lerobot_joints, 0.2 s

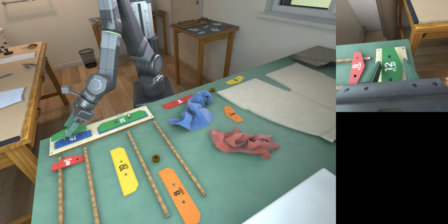R joints 36 33 116 -111 30 -39, 433 -371 842, 21 -73 -65, -96 -28 0, 54. Torso joints 323. Base. Camera 1024 -43 1302, -78 10 -61, 18 98 -8
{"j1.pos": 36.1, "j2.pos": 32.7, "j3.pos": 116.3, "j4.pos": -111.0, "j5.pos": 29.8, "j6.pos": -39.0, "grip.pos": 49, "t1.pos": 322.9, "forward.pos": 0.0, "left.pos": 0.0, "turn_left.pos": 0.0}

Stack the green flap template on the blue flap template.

{"j1.pos": 35.8, "j2.pos": 32.7, "j3.pos": 116.2, "j4.pos": -110.6, "j5.pos": 29.9, "j6.pos": -39.2, "grip.pos": 42, "t1.pos": 322.9, "forward.pos": 0.0, "left.pos": 0.0, "turn_left.pos": 0.0}
